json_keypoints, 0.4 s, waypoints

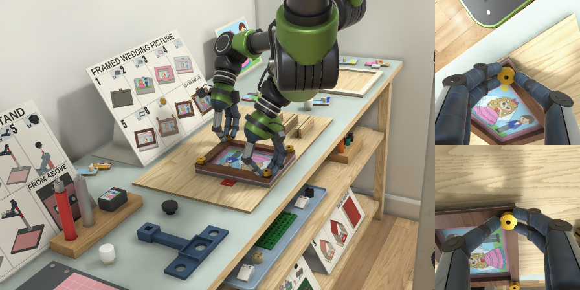R 515 -250 52, -1 -1 -100, 2 -100 1, 16, tips 0 -18 144, 12 15 146, -12 16 146. L 331 -111 52, -2 0 -100, 62 78 -2, 16, tips 0 17 145, 12 -16 146, -12 -16 146. Base. Camera -178 919 684, 47 -76 -44, -87 -49 -8
{"right": {"points": [515.6, -249.4, 171.9, 514.5, -232.4, 51.8, 515.1, -268.2, 52.0], "thumb": [0.0, -17.6, 144.3], "index": [11.5, 15.2, 145.9], "middle": [-11.5, 15.5, 145.7]}, "left": {"points": [333.1, -110.8, 171.8, 341.7, -97.3, 51.5, 319.6, -125.1, 52.1], "thumb": [0.0, 16.9, 144.5], "index": [11.5, -15.8, 146.1], "middle": [-11.5, -15.8, 146.4]}, "base": [0.0, 0.0, 0.000]}

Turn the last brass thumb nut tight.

{"right": {"points": [517.1, -250.4, 172.0, 525.8, -244.8, 52.0, 507.9, -255.6, 52.0], "thumb": [0.0, -8.9, 141.4], "index": [11.5, 9.9, 144.3], "middle": [-11.5, 9.8, 143.8]}, "left": {"points": [331.3, -111.9, 171.2, 341.2, -113.1, 51.2, 321.0, -109.9, 51.3], "thumb": [0.0, 7.8, 141.6], "index": [11.5, -9.5, 143.6], "middle": [-11.5, -9.3, 143.7]}, "base": [0.0, -0.1, 0.000]}
